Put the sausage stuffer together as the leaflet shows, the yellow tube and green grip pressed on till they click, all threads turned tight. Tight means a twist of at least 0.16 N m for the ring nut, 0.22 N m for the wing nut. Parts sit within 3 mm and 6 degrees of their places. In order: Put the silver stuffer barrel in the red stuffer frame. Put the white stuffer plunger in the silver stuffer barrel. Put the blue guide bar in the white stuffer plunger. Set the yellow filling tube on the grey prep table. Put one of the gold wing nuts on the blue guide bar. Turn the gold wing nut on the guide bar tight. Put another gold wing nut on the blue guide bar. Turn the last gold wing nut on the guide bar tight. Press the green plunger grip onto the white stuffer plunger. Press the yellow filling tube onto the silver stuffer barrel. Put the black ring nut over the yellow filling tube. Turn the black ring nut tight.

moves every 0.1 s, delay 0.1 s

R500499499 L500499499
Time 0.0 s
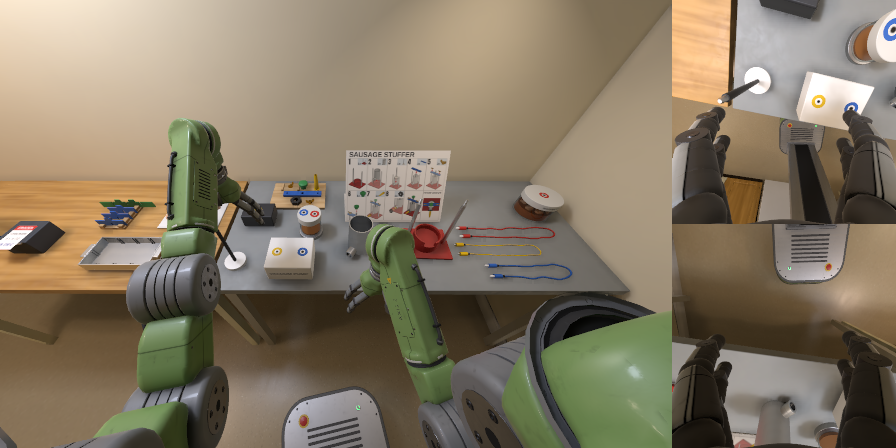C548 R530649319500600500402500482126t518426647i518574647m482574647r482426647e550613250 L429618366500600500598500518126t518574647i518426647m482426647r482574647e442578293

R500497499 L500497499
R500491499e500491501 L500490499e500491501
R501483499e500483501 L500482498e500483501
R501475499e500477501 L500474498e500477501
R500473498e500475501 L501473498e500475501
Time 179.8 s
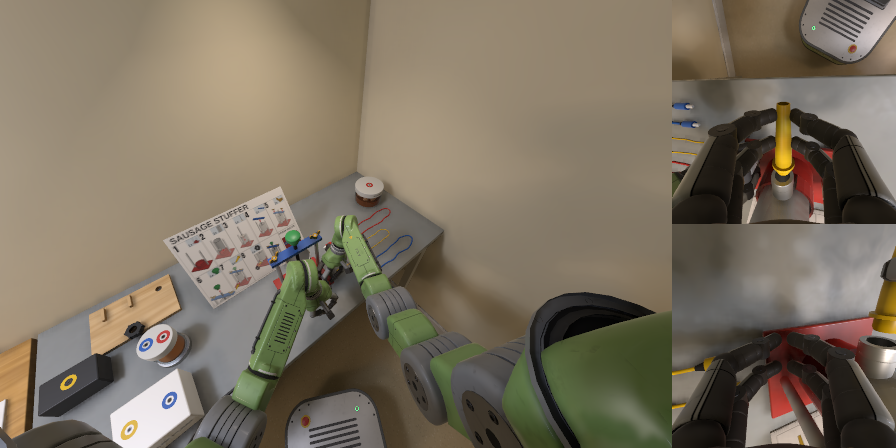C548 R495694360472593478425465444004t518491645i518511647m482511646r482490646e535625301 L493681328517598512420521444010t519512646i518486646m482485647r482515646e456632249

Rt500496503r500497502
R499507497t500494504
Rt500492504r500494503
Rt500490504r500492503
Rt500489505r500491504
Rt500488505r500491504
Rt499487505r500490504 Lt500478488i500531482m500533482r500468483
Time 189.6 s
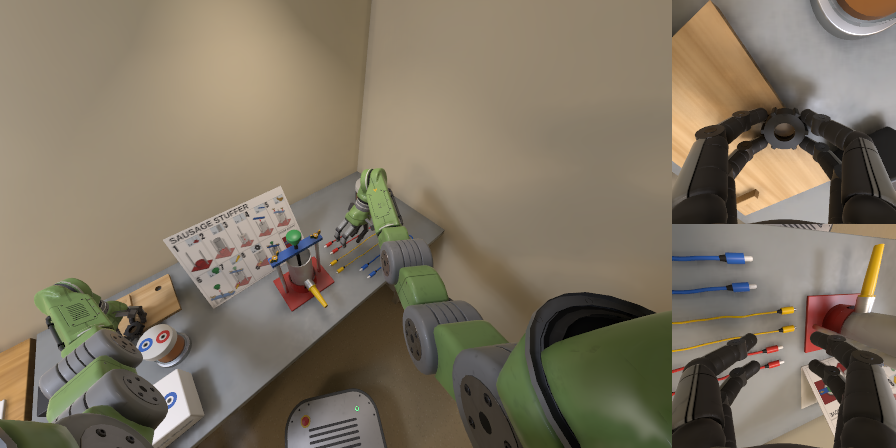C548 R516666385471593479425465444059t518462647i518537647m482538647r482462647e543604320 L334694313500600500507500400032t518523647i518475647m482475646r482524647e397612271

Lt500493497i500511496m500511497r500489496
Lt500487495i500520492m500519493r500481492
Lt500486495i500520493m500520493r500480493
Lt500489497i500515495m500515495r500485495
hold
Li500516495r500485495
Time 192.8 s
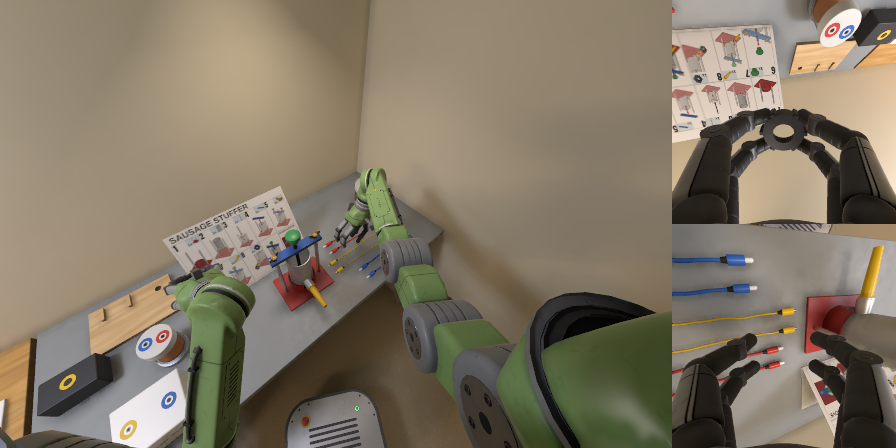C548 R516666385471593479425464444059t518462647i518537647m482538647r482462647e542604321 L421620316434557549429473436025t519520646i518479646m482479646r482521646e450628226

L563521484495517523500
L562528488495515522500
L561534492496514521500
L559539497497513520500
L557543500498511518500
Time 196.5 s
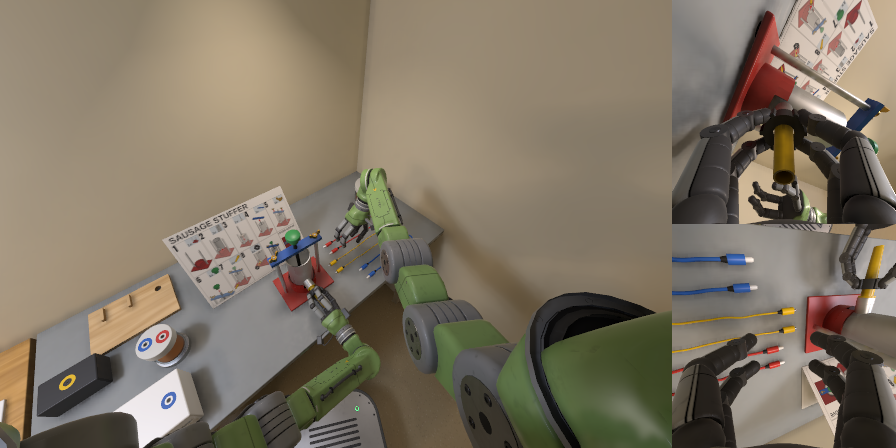C548 R516666385471593479425464444059t518462647i518537647m482538647r482462647e542604321 L486682338441500581463411472025t519520646i518479646m482479645r482521646e471639250

hold
L498500499
L498499499500500499500
L497499501
L497499502
L497500502
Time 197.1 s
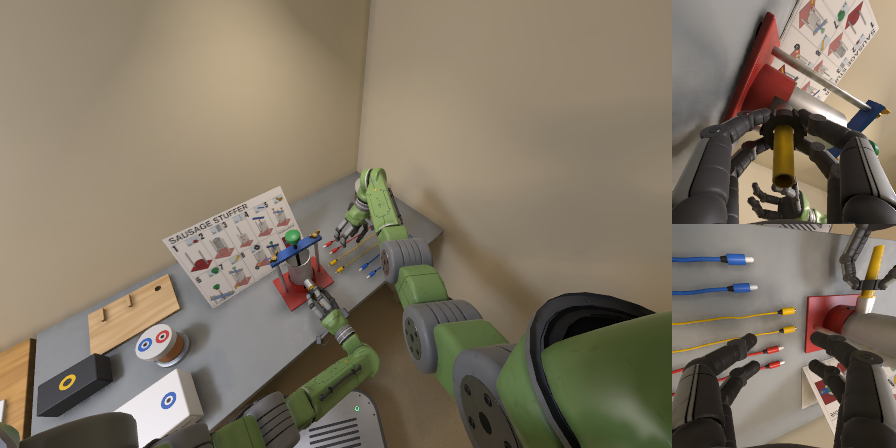C548 R516666385471593479425464444059t518462647i518537647m482538647r482462647e542604321 L486682338441500581462412472025t519520646i518479646m482479645r482521646e470639250

L497500502
L496499503
L496499503
L497499502
L498499501
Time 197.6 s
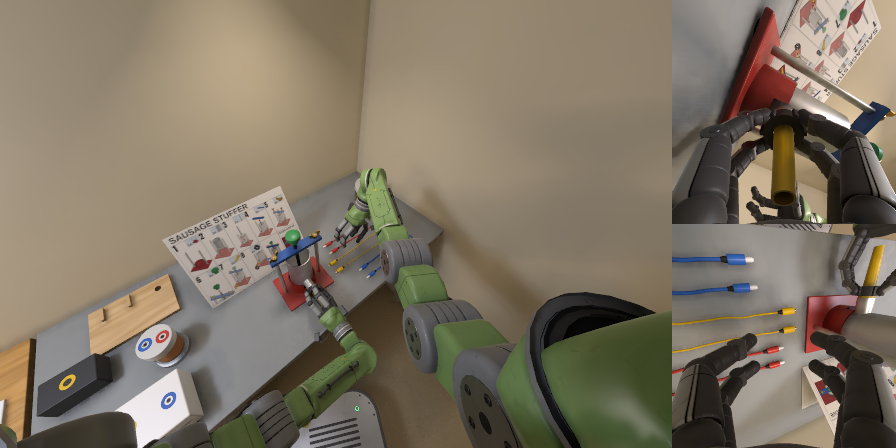C548 R516666385471593479425464444059t518462647i518537647m482538647r482462647e542604321 L484682340441500581462412472025t519520646i518479646m482479645r482521646e470639250

hold
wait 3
L499500499
L498500498
L498500498
L498500498
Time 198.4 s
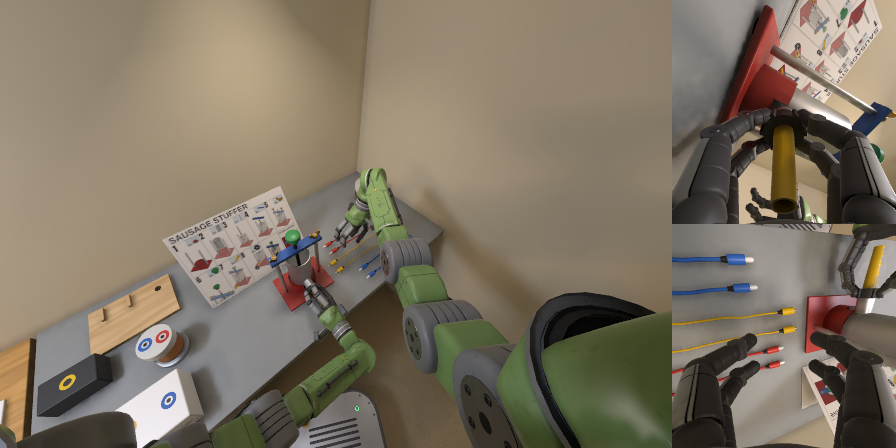C548 R516666385471593479425464444059t518462647i518537647m482538647r482462647e542604321 L483682341441500581462412472025t519520646i518479646m482479645r482521646e470639250

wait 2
L498500499487500518500i501522491m501522491r501479492
L498500499473500537500t500488496i501517494m501517494r501484495
L499500499467500545500t500496499i500506499m500506499r500494499
L499500498467499545500t500501500i500499500m500499500r500501500
L499499498467499545500t500501500i500499500m500499500
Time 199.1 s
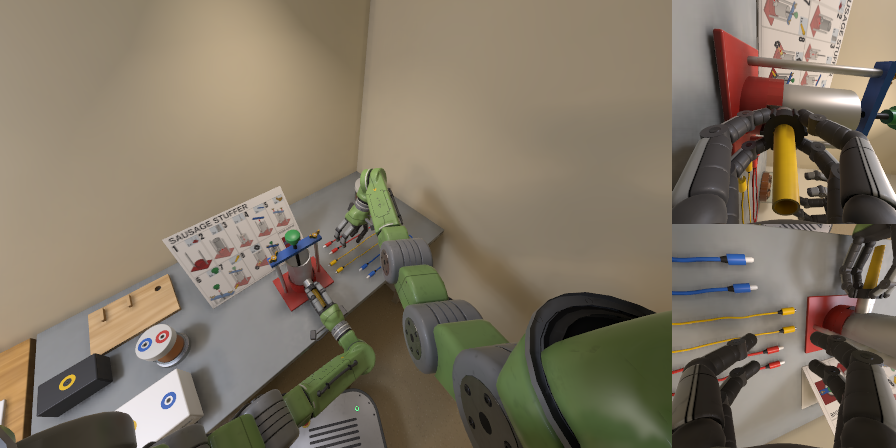C548 R516666385471593479425464444059t518462647i518537647m482538647r482462647e542604321 L483682341441500581503400502026t519521646i518479646m482479646r482521646e470638250

L499499499467500545500m500499500
L499499499466500545500
L499499499467500545500
L499500499467500545500
L499500500467499545500t500499499
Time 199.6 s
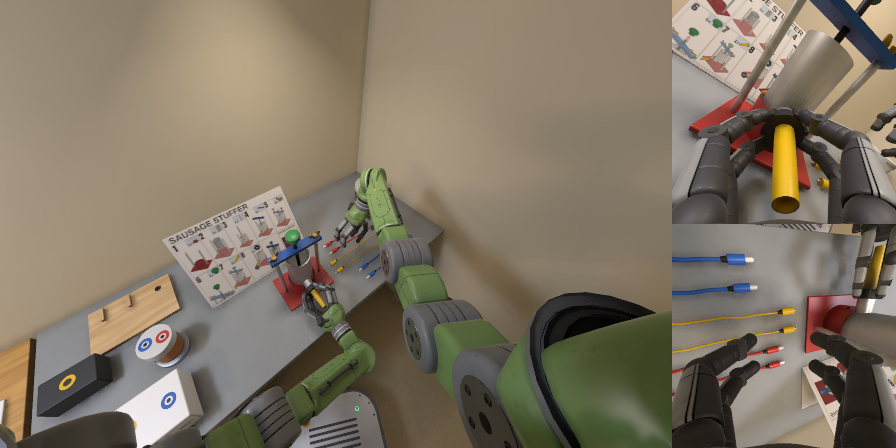C548 R516666385471593479425464444059t518462647i518537647m482538647r482462647e542604321 L483682341441500581571452551030t519523646i518477646m482477646r482523646e471636251

L500499500467499545500i500501499e508491507
Re500501501 L500499500467500545500m500500499
L499500499466500545500
L499500499466500544500m500501499r500498499
L499500499467500544500
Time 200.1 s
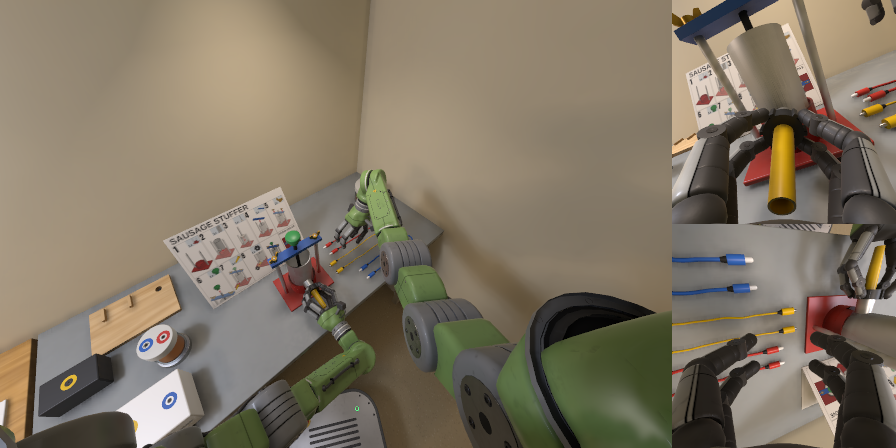C548 R516667385471593479425464444059t518462647i518537647m482538647r482462647e542605321 L483683341441499581569551551030t519522645i518476646m482476645r482523646e474633254

L499500499467500545500e505496504
L499500499467500545500i500502500m500502500e502499502
L499500499467499545500t499503500i500499500m500498500r500502500e501499502
L499499499466499545500t499511501i500492501m500491501r500510501e500500501
L499499499468500542500t499512501i500490501m500489501r500511501
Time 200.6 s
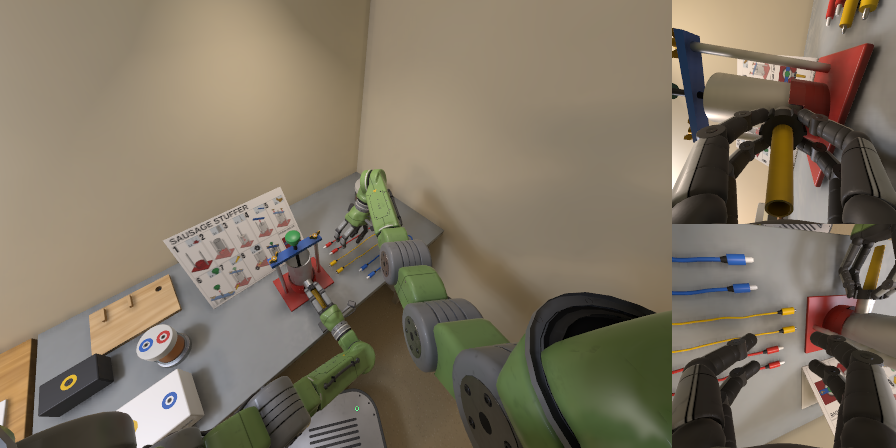C548 R516667385471593479425464444059t518462647i518537647m482538647r482462647e542605321 L483683341441499581501600502031t519523645i518476646m482476645r482523646e476631255

L500500499480500526500t500507501i500490501
L500500499493500510500i500495500m500497500r500503500
Li500499500r500501500
Li500502500m500501500
L499499499502500496500
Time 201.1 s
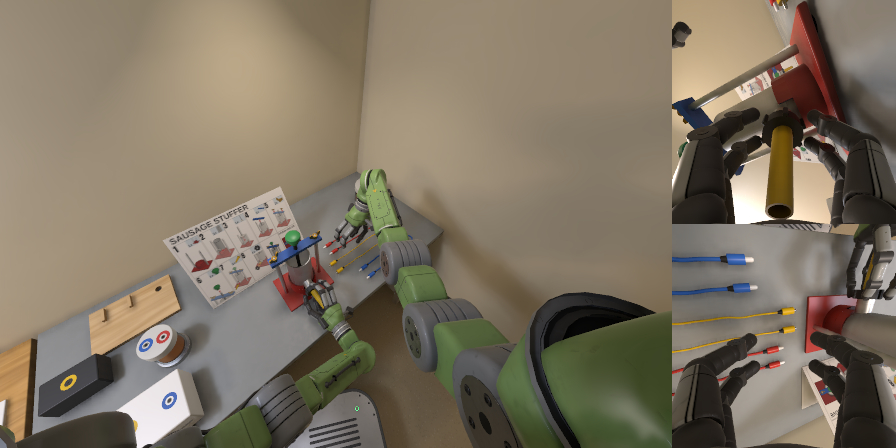C548 R516667385471593479425464444059t518462647i518537647m482538647r482462647e542605321 L483683341441500581462588472052t518533647i518465647m482466646r482533646e476630256

L500499499513500482500
L500498499525500466500
L500498499531500458500
L500499498532500457500
L500499499533500457500
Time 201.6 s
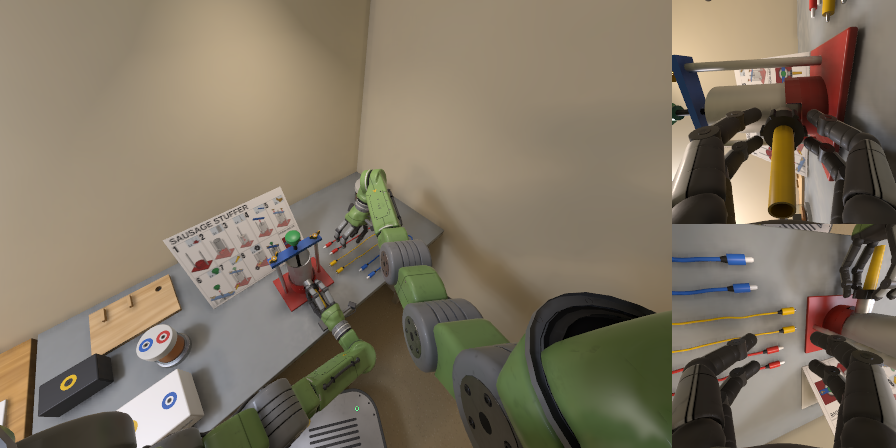C548 R516667385471593479425464444059t518462647i518537647m482538647r482462647e542605321 L483683341441500581502600501050t518533647i518467647m482467646r482533646e474633254

L500499499533500457500
L499499499532500457500
L499499498532500457500
L499499499532500457500
L499499499532500457500
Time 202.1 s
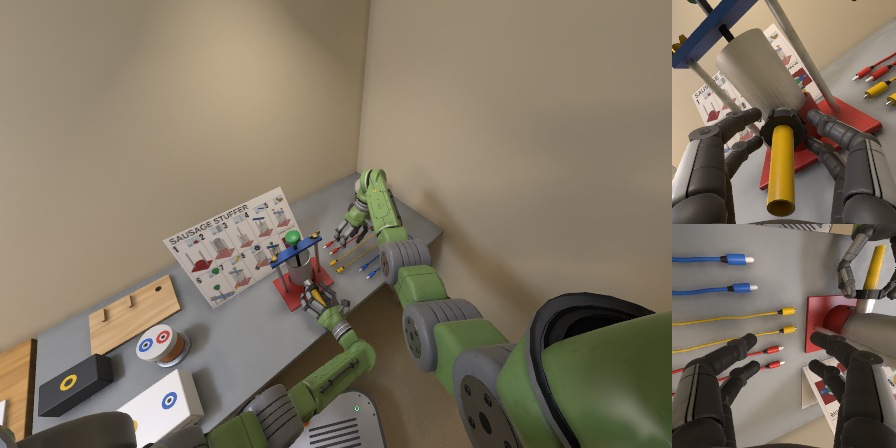C548 R516667385471593479425464444059t518462647i518537647m482538647r482462647e542605321 L483683341441500581568553550050t518533647i518467647m482467646r482533646e472636252

L499499499532500457500
L499499499533500457500
L499499499532500457500
L499500498532500457500t500497500i500503500m500502500r500498500
L499500498532500457500t500497499i500505499m500504499r500496499
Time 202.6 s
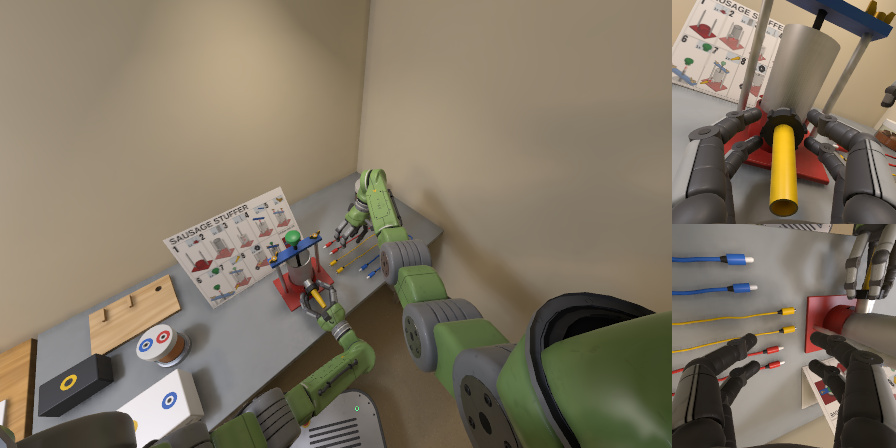C548 R516667385471593479425464444059t518462647i518537647m482538647r482462647e542605321 L483683341441500581573458554050t518533647i518467647m482467646r482533646e470639251

L500499499532500457500t500492498i500512497m500511498r500488498
L499499499532500457500t500496500i500504500m500504500r500496500
L499499499530500460500i500499501m500498501r500501501
L500499499519500474500t500496500i500508499m500508499r500492499
Lt500489497i500519495m500518495r500482495
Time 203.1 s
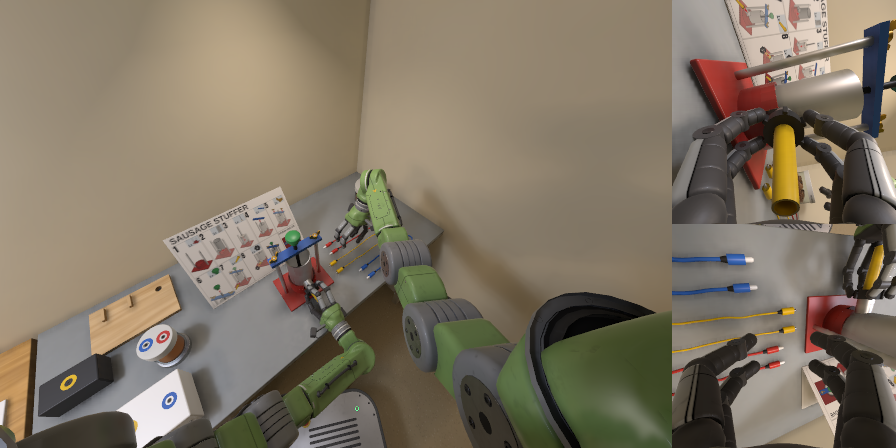C548 R516667385471593479425464444059t518462647i518537647m482538647r482462647e542605321 L483683341441500581514402510041t518528646i518471646m482471646r482529646e469640250

L499500499t500484495i500526491m500526492r500475492
L499500499498500503500m500524492r500477492
L499499499487500518500t500485495
L499499499475500534500i500523492m500522493
L500499499470500541500r500477492
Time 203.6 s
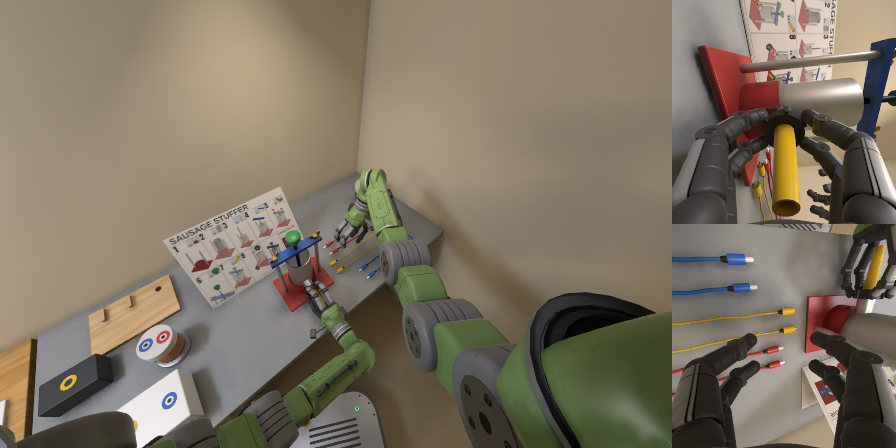C548 R516667385471593479425464444059t518462647i518537647m482538647r482462647e542605321 L483683341441500581516402512036t519526646i518474646m482474646r482527646e469640250

L500499499469500543500
L500499499468500543500
L500499499468500543500
L500499499468500543500
L500499499468500544500
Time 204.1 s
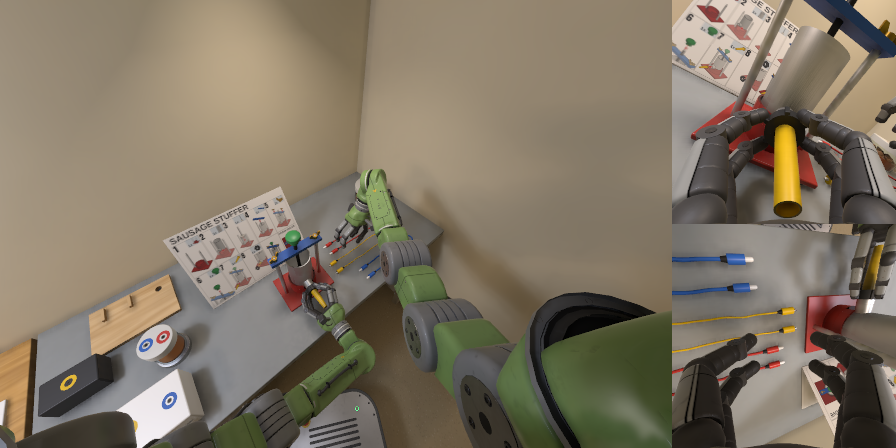C548 R516667385471593479425464444059t518462647i518537647m482538647r482462647e542605321 L483683341441500581574460554030t519521644i518475646m482474646r482527646e470639251

L500499499468500544500
L500500499468500543500
L500500499468500543500
L499500499468500543500
Re500500501 L499500499468500543500e506492505
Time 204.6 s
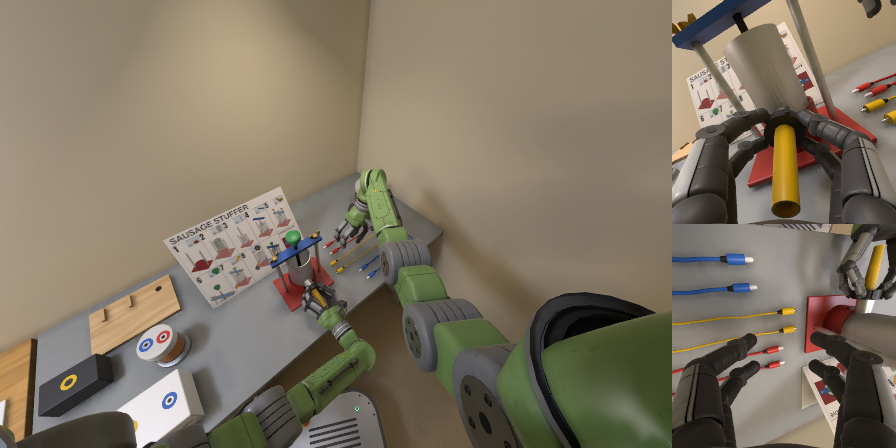C548 R516667385471593479425464444059t518462647i518537647m482538647r482462647e542605321 L483683341441500581567555549030t519521644i518475646m482474646r482527646e472637252

L499501499468500543500
L499501499468500543500
L499501498468500543500t499494498i500517495m500517495r500482495
L499501498467500543500t500498500i500506499m500506499r500494499
L498501498469500540500t500501500i500499500m500499500r500501500
